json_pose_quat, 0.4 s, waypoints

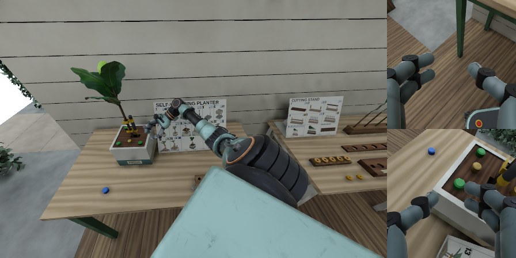R 612 -384 1036, 42 69 -59, 91 -34 24, 32, tips 0 -25 145, 12 24 146, -12 24 147. L 307 242 955, 77 -6 -63, -17 -98 -11, 42, tips 0 30 146, 12 -29 147, -12 -29 146. Base. Head -56 43. Camera 97 -69 1601, 41 -60 -69, -83 -56 0
{"right": {"position": [0.612, -0.384, 1.036], "rotation": [0.160, -0.701, -0.550, -0.424], "gripper": 0.032, "thumb": [0.000, -0.025, 0.145], "index": [0.012, 0.024, 0.146], "middle": [-0.012, 0.024, 0.147]}, "left": {"position": [0.307, 0.242, 0.955], "rotation": [0.013, -0.897, 0.100, -0.431], "gripper": 0.042, "thumb": [0.000, 0.030, 0.146], "index": [0.012, -0.029, 0.147], "middle": [-0.012, -0.029, 0.146]}, "base": [0.000, 0.000, 0.000], "head": [-0.971, 0.758]}

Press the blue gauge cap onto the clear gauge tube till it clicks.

{"right": {"position": [0.550, -0.363, 0.961], "rotation": [0.066, -0.667, -0.698, -0.252]}, "left": {"index": [0.012, -0.030, 0.147]}}
